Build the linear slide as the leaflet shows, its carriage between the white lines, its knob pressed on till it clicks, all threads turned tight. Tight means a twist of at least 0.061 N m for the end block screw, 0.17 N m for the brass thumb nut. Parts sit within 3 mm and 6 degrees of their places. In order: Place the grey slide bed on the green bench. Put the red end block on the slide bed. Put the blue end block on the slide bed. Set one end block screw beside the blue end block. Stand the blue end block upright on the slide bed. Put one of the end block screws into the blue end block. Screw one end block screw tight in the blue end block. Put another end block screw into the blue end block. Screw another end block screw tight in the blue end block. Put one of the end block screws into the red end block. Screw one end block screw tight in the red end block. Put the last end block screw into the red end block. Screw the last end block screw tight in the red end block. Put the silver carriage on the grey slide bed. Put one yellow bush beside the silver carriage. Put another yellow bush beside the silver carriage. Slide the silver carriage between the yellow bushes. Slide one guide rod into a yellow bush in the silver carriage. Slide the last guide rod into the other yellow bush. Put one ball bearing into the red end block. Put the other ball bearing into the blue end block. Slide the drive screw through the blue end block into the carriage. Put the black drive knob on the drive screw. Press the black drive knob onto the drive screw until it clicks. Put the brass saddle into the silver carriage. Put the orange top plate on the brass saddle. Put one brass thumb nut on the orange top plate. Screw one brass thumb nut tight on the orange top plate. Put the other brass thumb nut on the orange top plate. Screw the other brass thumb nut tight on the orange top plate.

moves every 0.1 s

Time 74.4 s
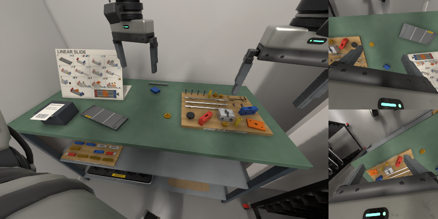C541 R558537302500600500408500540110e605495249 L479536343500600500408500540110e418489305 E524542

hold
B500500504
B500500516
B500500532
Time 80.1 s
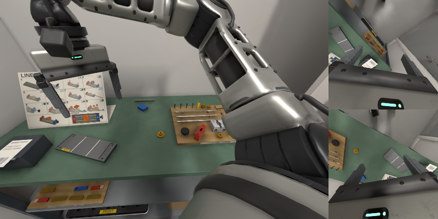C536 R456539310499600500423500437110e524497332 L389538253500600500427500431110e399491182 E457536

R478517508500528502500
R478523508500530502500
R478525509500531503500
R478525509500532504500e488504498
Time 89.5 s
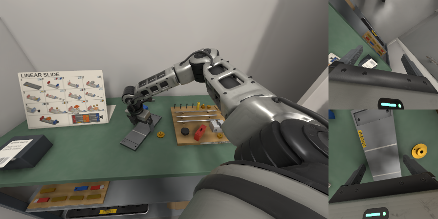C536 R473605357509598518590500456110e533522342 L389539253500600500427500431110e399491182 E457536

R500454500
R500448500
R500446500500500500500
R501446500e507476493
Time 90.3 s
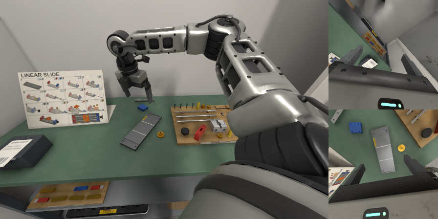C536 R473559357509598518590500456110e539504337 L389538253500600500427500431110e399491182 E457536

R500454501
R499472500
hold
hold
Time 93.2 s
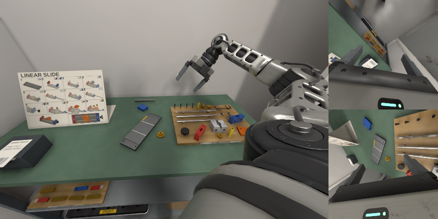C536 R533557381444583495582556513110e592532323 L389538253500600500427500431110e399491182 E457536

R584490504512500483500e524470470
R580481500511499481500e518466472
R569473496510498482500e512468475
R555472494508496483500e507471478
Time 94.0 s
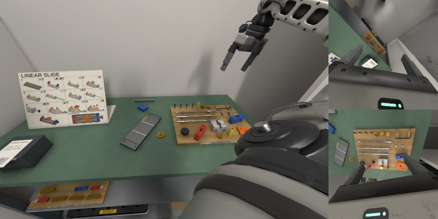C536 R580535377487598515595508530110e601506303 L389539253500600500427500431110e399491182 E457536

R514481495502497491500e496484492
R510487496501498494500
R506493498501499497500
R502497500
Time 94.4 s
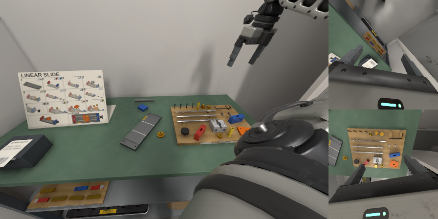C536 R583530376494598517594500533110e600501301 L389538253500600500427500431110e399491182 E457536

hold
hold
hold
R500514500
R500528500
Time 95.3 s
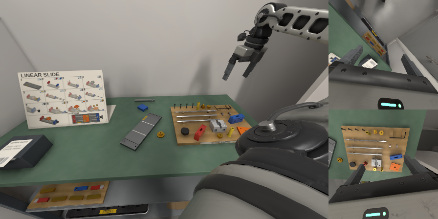C536 R583545376494598516595500533110e603506299 L389538253500600500427500431110e399491182 E457536

hold
hold
R493502493500489498460
R484506486499478496460
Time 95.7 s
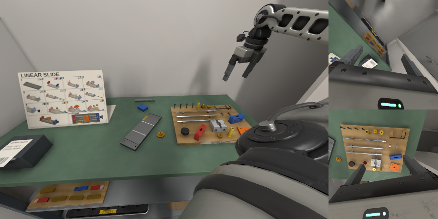C536 R582545375495599516592498539092e603506298 L389538253500600500427500431110e399491182 E457536

R480513482499472495460
R479520481499469495474
R479523482499468496500
R479524482498468496500
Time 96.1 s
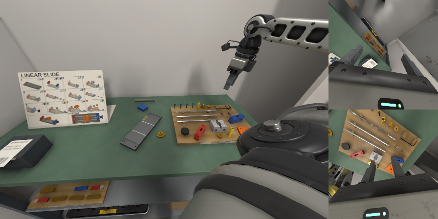C536 R573553367496599513565493575044e605508295 L389538253500600500427500431110e399491182 E457536

R479524482498468496500
R480524482498468496500
R480525483499469496500
R480525483498468497500
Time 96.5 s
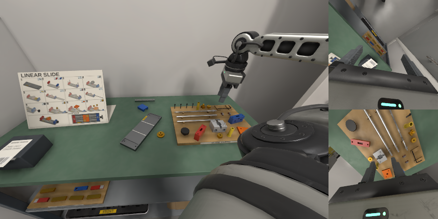C536 R564564359497600509522492597044e606510295 L389538253500600500427500431110e399491182 E457536

R480525483498468497500
R480525483498468497500
R480526483498468498500
R480526483498468498500
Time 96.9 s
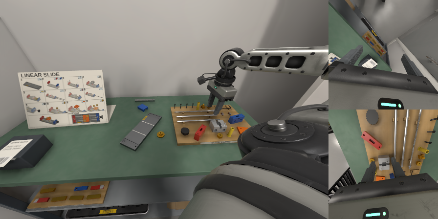C536 R555575351498600505473495596044e606512297 L389538253500600500427500431110e399491182 E457536

R481526483498468498500
R482526484497469499500e498511512
R484525486497471499500
R487522489498475499500
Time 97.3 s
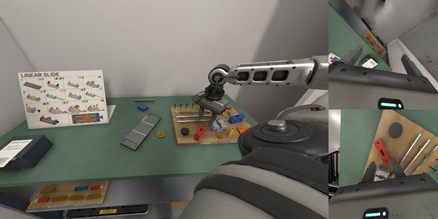C536 R547587345500600501432499573044e604516303 L389538253500600500427500431110e399491182 E457536

R493514493499485500500
hold
hold
hold
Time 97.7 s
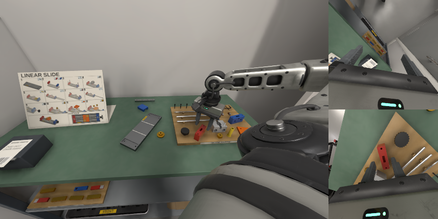C536 R545590343500600500423500563044e604517304 L389538253500600500427500431110e399491182 E457536

R500510502
R499519503
R499521502
R500518500501500500500
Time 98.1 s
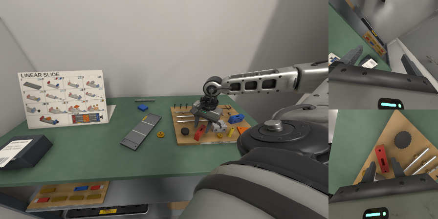C536 R545597344500600500423500564044e603518307 L389538253500600500427500431110e399491182 E457536

R501514500
R500510500
R500506500
hold
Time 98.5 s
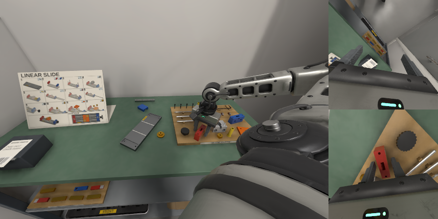C536 R545601343500600500423500564044e602519308 L389538253500600500427500431110e399491182 E457536

hold
R500499500500500500460
R500499500500500500460
R500500500500500500474
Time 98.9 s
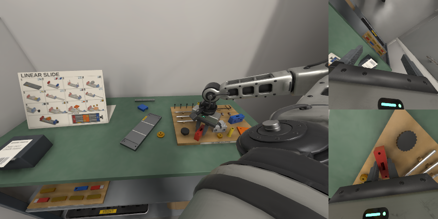C536 R545601343500600500423500564024e602519308 L389538253500600500427500431110e399491182 E457536

hold
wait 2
R499486501500504500500
R496472503500510500500
R487464508500516500500
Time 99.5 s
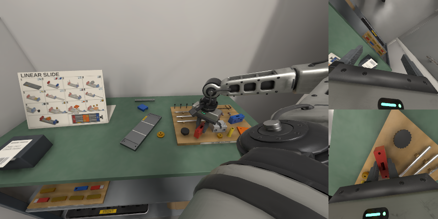C536 R545596344500600500428500569024e603518307 L389538253500600500427500431110e399491182 E457536

R476464514500521500500
R466474522499524500500
R460486527500524500500
R457497528500524500500
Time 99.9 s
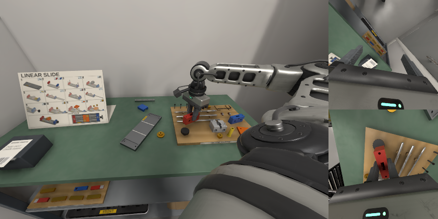C536 R531584353500600500455500589024e595529319 L389538253500600500427500431110e399491182 E457536

R456503528500525500500
R456508528501525500500e456532532
R457510528501524500500e453526527
R457512528501524500500
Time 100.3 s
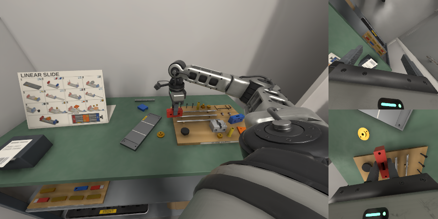C536 R512587365500600499491501600024e576544334 L389538253500600500427500431110e399491182 E457536

R458514528501524500500
R458516528501524500500
R459517527501524500500
R464519524501522500500
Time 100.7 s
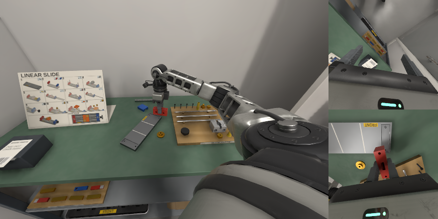C536 R494594376501600499527501596024e554551340 L389538253500600500427500431110e399491182 E457536

R470518521502519500500
R483511513502511500500
R495504505
hold
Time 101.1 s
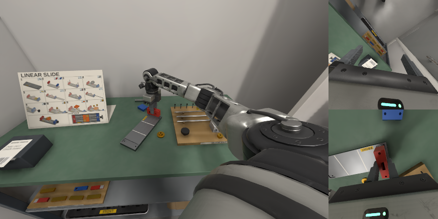C536 R485599382501600500544500590024e543553341 L389538253500600500427500431110e399491182 E457536

hold
hold
hold
R500501499503500498500
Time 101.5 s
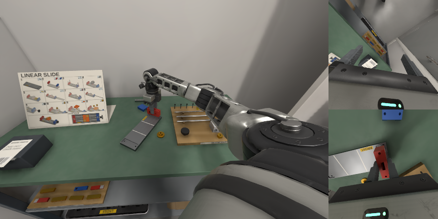C536 R485599382501600501544499590024e543553341 L389538253500600500427500431110e399491182 E457536

R500502499506500496500
R500503499505500496500
R500504500503500498500
R500504500
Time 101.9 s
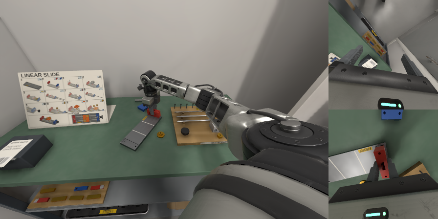C536 R485601382505600507544491590024e543554341 L389538253500600500427500431110e399491182 E457536

R501503500
R501502500
R500502500
R498501500
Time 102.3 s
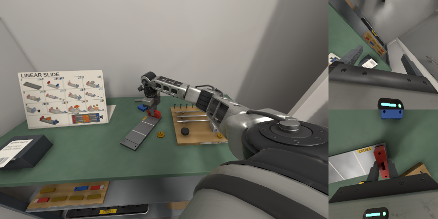C536 R485602382505600507544491590024e544554340 L389538253500600500427500431110e399491182 E457536

R498501499
R498500499499500501500
R499500500497500502500
R499500500495500504500
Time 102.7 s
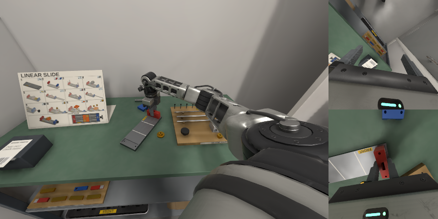C536 R485603382503600504544495590024e543554340 L389538253500600500427500431110e399491182 E457536

R500501500495500505500
R500502500497500504500
R500502500
R500501500
R500501500
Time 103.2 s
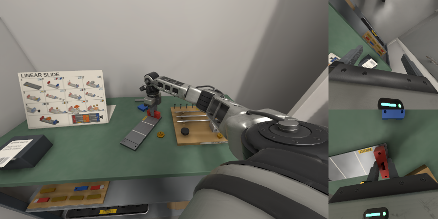C536 R485603382499600500544500590024e544555340 L389538253500600500427500431110e399491182 E457536

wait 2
R500502500500500500510
R500502500500500500508
hold
R500500500
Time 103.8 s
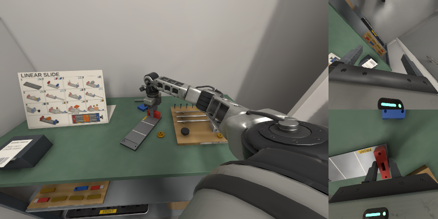C536 R485604382499600500544500590032e544555340 L389538253500600500427500431110e399491182 E457536

hold
hold
hold
R500490500
R502480500
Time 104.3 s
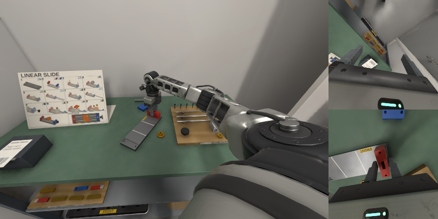C536 R485601382499600500544500590032e544554340 L389538253500600500427500431110e399491182 E457536

R512476499500497500500
R525479498500495500512
R538485496500493500500
R547491494499491500500
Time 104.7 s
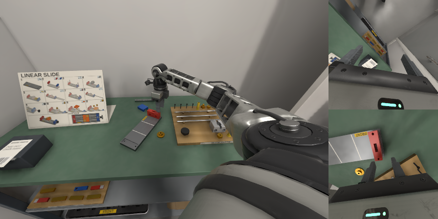C536 R498593381499600501536500593044e554551340 L389538253500600500427500431110e399491182 E457536

R551494494499490500500
R552495494500490500500
R551496494500490500500
R552496494499490500500
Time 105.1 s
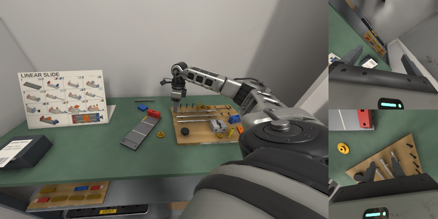C536 R520591378499600501521500598044e575545334 L389538253500600500427500431110e399491182 E457536

R552497494499491500500
R551497494500491500500
R551497494500490499500
R552498494500490499500
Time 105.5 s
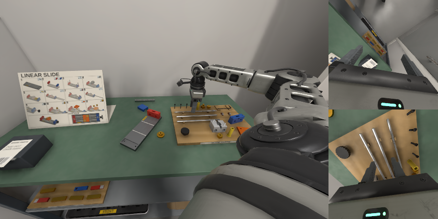C536 R543590376499600500507500600044e591534324 L389538253500600500427500431110e399491182 E457536

R552498494500491500500
R552498494499491500500
R552499494499490500500
R552499495500490500500e513482477
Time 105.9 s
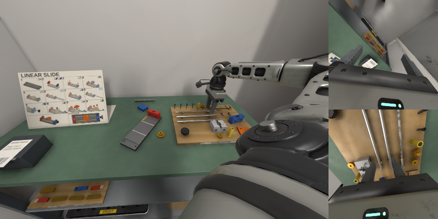C536 R566589373499600500492500600044e600521312 L389538253500600500427500431110e399491182 E457536

R552499495500490500500
R552499494500490500500
R552500494500490499500
R550501494500491499500
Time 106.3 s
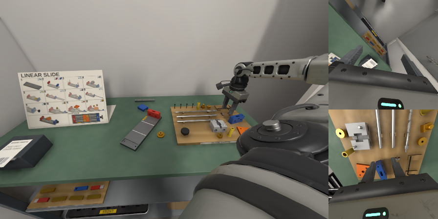C536 R589589371499600500478500597044e604515304 L389538253500600500427500431110e399491182 E457536

R546504495500491500500
R540505495500492500500
R524504497
hold
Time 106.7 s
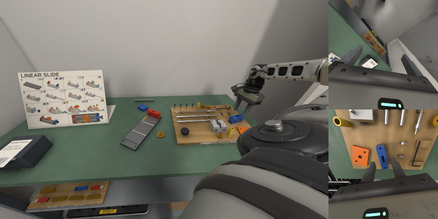C536 R603590369499600500469500595044e605515300 L389538253500600500427500431110e399491182 E457536

hold
hold
hold
hold
R500510500
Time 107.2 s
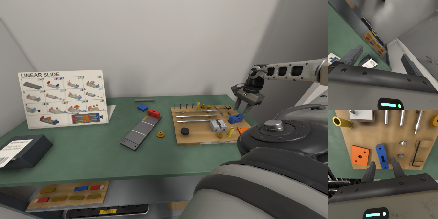C536 R603590369499600500469500595044e605514300 L389538253500600500427500431110e399491182 E457536

R500519500
R501522500
R500519500
R500514500
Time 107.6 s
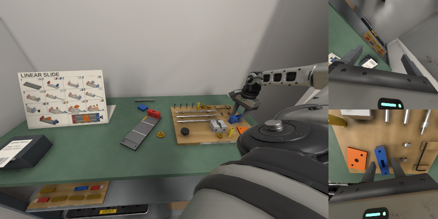C536 R603599369499600500469500595044e605517302 L389538253500600500427500431110e399491182 E457536

R500510499
hold
R500502500500499499500
R500500500
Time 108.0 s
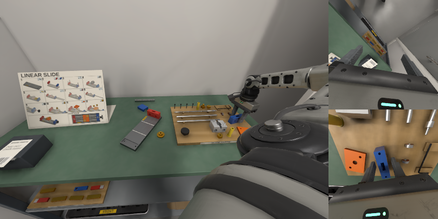C536 R603602369500600500469500595044e604517303 L389538253500600500427500431110e399491182 E457536

R499500500500500500460
R500499500500500500460
R501500500500500500464
hold
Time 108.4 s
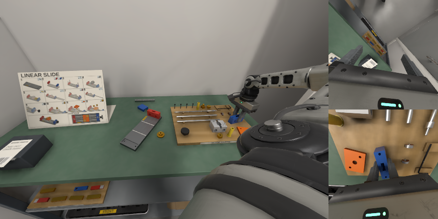C536 R603602369500600500469500595024e605517303 L389538253500600500427500431110e399491182 E457536

R500500500
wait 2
R494488501500502500500e502500496
R486478503500503500500
R472477505500505500500
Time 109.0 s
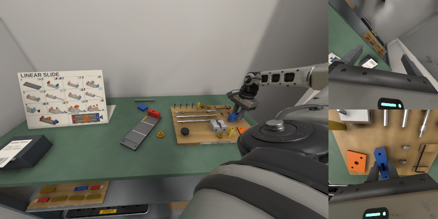C536 R600597369500600500471500596024e605517302 L389538253500600500427500431110e399491182 E457536

R457482506500507500500
R449488506500508500500
R447493504500507500500
R447496502500507501500
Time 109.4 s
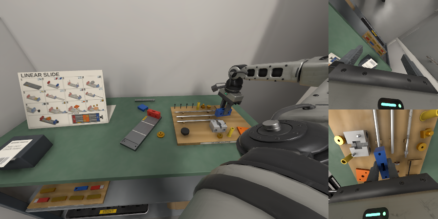C536 R579591372501600500482500598024e603517306 L389538253500600500427500431110e399491182 E457536

R447497500500508501500
R446498498500508500500
R446499496500508500500
R447500494500508500500
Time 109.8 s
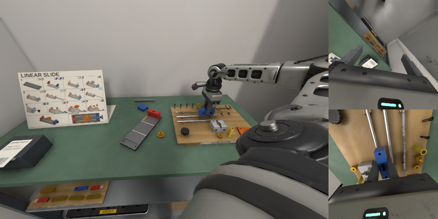C536 R556591371500600500493500600024e598523314 L389538253500600500427500431110e399491182 E457536

R448500493500507500500
R448501491500507501500
R448502490500508501500
R448502488500508500500
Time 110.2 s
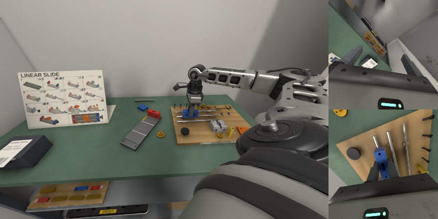C536 R533591367500600500505500600024e590534324 L389538253500600500427500431110e399491182 E457536

R448502486500508500500
R449502485500507501500e469523520
R450503483500507501500e465520519
R450503482500508500500e463520517
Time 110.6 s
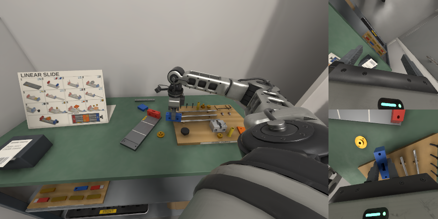C536 R510592360500600500516500599024e577545333 L389538253500600500427500431110e399491182 E457536

R451504480500508500500
R451503479500508500500
R452504477500507500500
R453504475500507501500
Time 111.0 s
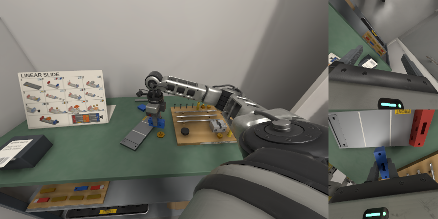C536 R489594351500600500528500596024e558553338 L389538253500600500427500431110e399491182 E457536

R454504474500508501500
R455505472500508500500e458504504
R457506471500507500500e459501502
R462507472500507500500
